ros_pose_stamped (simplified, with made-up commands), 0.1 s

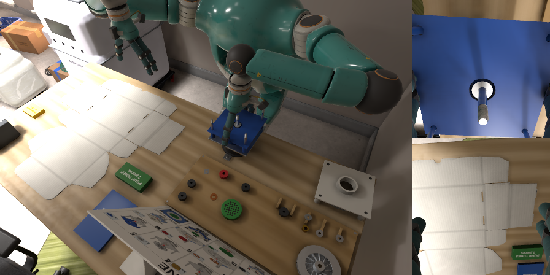R 439 -220 957, 0 0 -100, 0 100 0, 126, tips 0 -75 146, 12 74 147, -12 74 147. L 414 149 831, 0 -1 -100, 100 0 0, 126, tips 0 78 144, 12 -75 146, -12 -75 146. Base. Camera 882 392 1406, -51 -40 -77, -55 83 -7
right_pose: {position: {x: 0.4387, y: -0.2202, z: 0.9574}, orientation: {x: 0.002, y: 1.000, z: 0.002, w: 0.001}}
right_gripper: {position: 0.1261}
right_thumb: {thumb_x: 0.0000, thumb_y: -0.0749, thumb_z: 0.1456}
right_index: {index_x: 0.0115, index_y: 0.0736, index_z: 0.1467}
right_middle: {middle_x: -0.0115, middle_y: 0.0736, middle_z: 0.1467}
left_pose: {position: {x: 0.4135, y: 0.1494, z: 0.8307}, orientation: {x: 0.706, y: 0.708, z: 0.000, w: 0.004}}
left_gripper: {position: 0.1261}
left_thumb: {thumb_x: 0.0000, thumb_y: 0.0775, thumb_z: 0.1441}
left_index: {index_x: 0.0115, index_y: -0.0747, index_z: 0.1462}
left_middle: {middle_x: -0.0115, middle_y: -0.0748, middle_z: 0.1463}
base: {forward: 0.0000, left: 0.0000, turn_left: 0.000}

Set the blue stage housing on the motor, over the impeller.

right_pose: {position: {x: 0.4386, y: -0.2202, z: 0.9573}, orientation: {x: 0.002, y: 1.000, z: 0.002, w: 0.001}}
left_pose: {position: {x: 0.4135, y: 0.1494, z: 0.8287}, orientation: {x: 0.706, y: 0.709, z: 0.000, w: 0.004}}
left_gripper: {position: 0.1204}
left_thumb: {thumb_x: 0.0000, thumb_y: 0.0725, thumb_z: 0.1461}
left_index: {index_x: 0.0115, index_y: -0.0707, index_z: 0.1472}
left_middle: {middle_x: -0.0115, middle_y: -0.0708, middle_z: 0.1473}
base: {forward: 0.0002, left: 0.0001, turn_left: 0.000}
